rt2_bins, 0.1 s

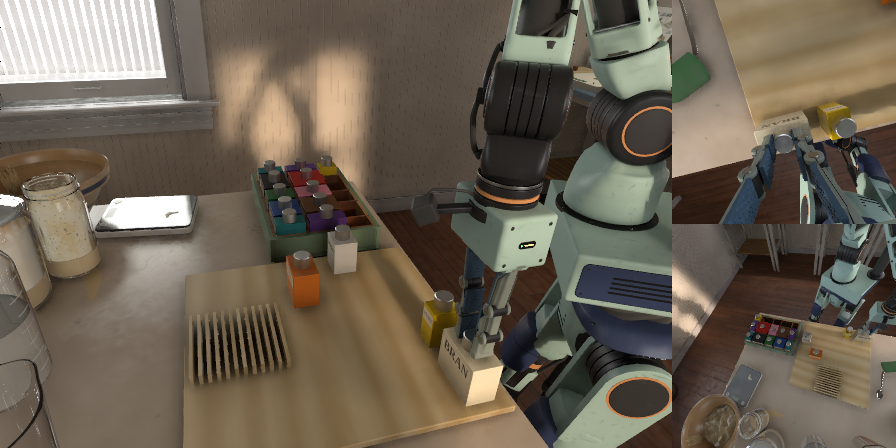R 228 305 94, 0 1 -100, 50 -86 0, 25. Base. Camera 291 762 480, 21 -85 -49, -97 -25 2

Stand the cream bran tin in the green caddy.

0 128 128 134 128 128 128 254 128 128 128
